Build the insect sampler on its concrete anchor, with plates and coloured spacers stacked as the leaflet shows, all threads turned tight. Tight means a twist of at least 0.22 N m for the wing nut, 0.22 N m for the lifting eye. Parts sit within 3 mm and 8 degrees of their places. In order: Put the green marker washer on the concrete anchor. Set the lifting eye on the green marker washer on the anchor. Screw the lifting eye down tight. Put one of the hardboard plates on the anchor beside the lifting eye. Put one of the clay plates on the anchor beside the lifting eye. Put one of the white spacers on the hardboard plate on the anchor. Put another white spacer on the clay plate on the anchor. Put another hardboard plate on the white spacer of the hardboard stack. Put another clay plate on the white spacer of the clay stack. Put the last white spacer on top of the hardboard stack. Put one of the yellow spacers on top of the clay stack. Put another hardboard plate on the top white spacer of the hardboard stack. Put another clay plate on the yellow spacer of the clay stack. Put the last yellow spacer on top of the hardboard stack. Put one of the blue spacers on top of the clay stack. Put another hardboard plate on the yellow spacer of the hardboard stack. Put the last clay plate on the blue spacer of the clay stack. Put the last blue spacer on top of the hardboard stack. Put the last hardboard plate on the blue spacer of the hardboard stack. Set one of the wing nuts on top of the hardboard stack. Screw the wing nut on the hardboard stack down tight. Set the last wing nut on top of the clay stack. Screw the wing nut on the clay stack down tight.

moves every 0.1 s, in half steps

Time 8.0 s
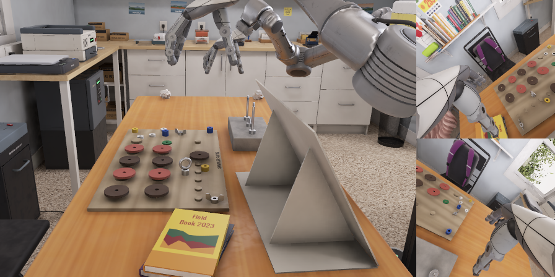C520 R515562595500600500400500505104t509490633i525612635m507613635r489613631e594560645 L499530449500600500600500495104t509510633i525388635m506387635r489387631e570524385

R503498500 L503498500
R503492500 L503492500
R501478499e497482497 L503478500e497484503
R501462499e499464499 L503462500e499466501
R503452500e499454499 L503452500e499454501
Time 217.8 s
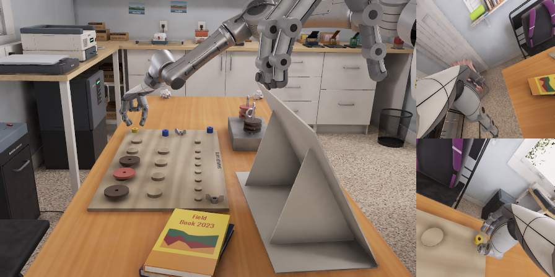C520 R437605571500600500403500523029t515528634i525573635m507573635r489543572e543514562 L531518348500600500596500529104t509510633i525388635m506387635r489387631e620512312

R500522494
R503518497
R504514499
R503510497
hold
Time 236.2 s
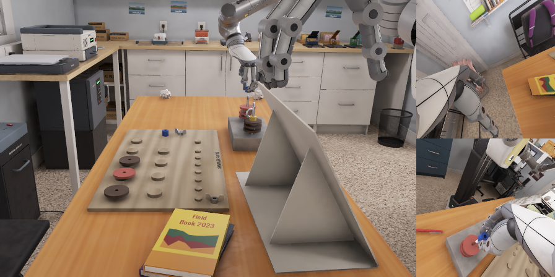C520 R536575583501600500553500415015t516534634i525565635m507565636r489545562e594481599 L531518348500600500596500529104t509510633i525388635m506387635r489387631e619512312

R503516500t498508498
R501512499t498508498
R501510499t498508498
R504508499t498508498
R504504499t498508497
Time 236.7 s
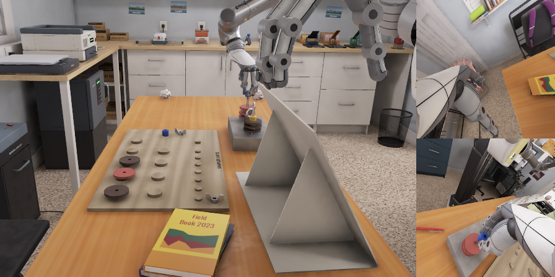C520 R536578584500600500553500415015t516534634i525565635m507565636r489545562e592482599 L531518348500600500596500529104t509510633i525388635m506387635r489387631e619512312

Rt498508497
Rt498508498
Rt498508498
Rt498508498
R501502499t498508498
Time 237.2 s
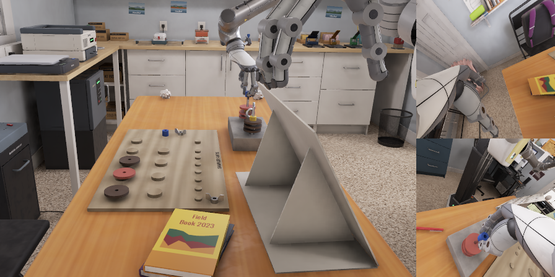C520 R536578584500600500553500415015t516534634i525565635m507565636r489545562e592482599 L531518348500600500596500529104t509510633i525388635m506387635r489387631e619512312

R501508499t498508498
R501516499t498508498
R503522500t498508498i499496499
R503526500t498508498
R501528499t498508498
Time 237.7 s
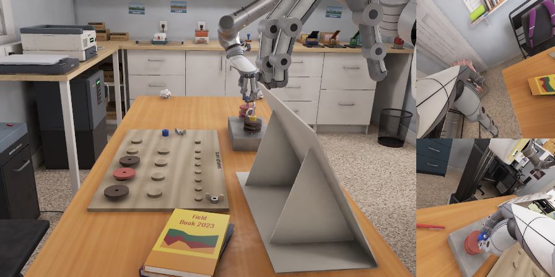C520 R536584584501600500553500415015t516534634i525565635m507565636r489545562e590483598 L531518348500600500596500529104t509510633i525388635m506387635r489387631e619512312

R501524499t498508498
R501514499t498508498
R504506499t499504499i500498499m500498499
Rt500499500i500499500m500499500
Ri500501500m500501500
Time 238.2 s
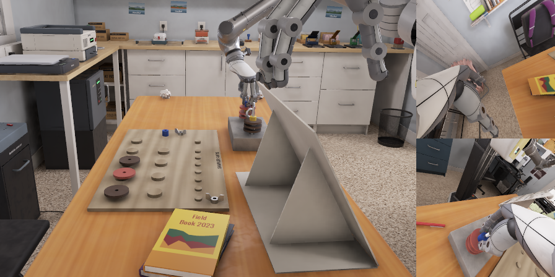C520 R537587583500600500553500415016t516533634i525566636m507565636r489545562e588485598 L531518348500600500596500529104t509510633i525388635m506387635r489387631e619512312

hold
Rt500499500i500502500m500502500
Rm500502500
Rt499495500i500505500m500505500
Rt499496500i500505500m500506500r500499504
Rt500498500r500499506
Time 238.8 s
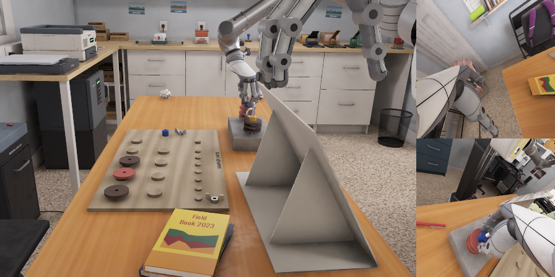C520 R536587584500600500553500415027t515528634i525571636m507572636r489545564e588485598 L531518348500600500596500529104t509510633i525388635m506387635r489387631e619512312

Rr500498507
Rr500499505
hold
R501488499r500500502
R501472499
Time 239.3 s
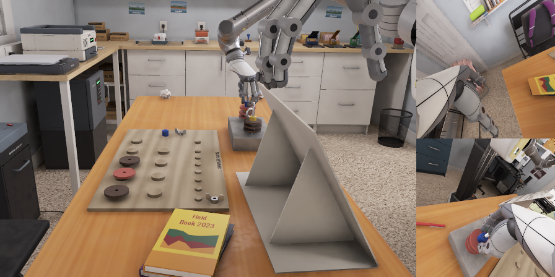C520 R536586583500600500553500415027t515529634i525572636m507573636r489543571e588485598 L531518348500600500596500529104t509510633i525388635m506387635r489387631e619512312

R500446497
R497422494
R480416478500508500500t500497500i500503500m500502500
R455430457500520500500t499494500i500506500m500506500
R435454438500526500500t499491500i500509500m500509500
